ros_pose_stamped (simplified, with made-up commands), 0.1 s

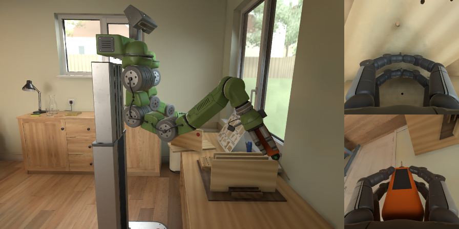R 582 -419 1106, 54 -20 -82, 34 94 0, 28, tips 18 -21 144, 18 23 145, -18 27 146, -18 -24 145. L 381 531 744, -1 -2 -100, 81 -59 0, 0, tips 18 7 130, 18 -5 130, -18 -7 131, -18 9 130. Base. Camera 235 -1094 1362, 0 98 -20, 100 0 1
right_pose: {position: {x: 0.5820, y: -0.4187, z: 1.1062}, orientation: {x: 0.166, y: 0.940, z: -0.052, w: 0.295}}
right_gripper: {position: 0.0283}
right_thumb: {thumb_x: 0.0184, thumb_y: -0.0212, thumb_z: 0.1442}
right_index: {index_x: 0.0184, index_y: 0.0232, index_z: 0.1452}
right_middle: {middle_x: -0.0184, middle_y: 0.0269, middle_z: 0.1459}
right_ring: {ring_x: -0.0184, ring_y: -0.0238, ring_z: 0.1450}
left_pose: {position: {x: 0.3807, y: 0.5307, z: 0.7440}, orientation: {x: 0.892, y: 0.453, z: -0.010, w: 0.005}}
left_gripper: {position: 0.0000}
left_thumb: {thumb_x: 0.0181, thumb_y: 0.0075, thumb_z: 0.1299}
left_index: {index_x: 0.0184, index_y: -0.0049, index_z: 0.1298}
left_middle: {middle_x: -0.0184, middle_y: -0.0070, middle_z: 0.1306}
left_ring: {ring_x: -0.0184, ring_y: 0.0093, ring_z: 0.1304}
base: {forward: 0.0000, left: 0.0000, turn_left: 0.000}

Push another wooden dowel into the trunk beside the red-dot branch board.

right_pose: {position: {x: 0.5816, y: -0.4188, z: 1.1072}, orientation: {x: 0.166, y: 0.939, z: -0.051, w: 0.295}}
right_gripper: {position: 0.0137}
right_thumb: {thumb_x: 0.0177, thumb_y: 0.0136, thumb_z: 0.1252}
right_index: {index_x: 0.0214, index_y: -0.0258, index_z: 0.1122}
right_middle: {middle_x: -0.0144, middle_y: -0.0251, middle_z: 0.1149}
right_ring: {ring_x: -0.0154, ring_y: 0.0252, ring_z: 0.1140}
left_pose: {position: {x: 0.3814, y: 0.5329, z: 0.7498}, orientation: {x: 0.891, y: 0.453, z: -0.009, w: 0.005}}
left_thumb: {thumb_x: 0.0181, thumb_y: 0.0057, thumb_z: 0.1287}
left_index: {index_x: 0.0184, index_y: -0.0017, index_z: 0.1278}
left_middle: {middle_x: -0.0184, middle_y: -0.0014, middle_z: 0.1277}
left_ring: {ring_x: -0.0184, ring_y: 0.0043, ring_z: 0.1278}
base: {forward: 0.0000, left: 0.0002, turn_left: 0.000}
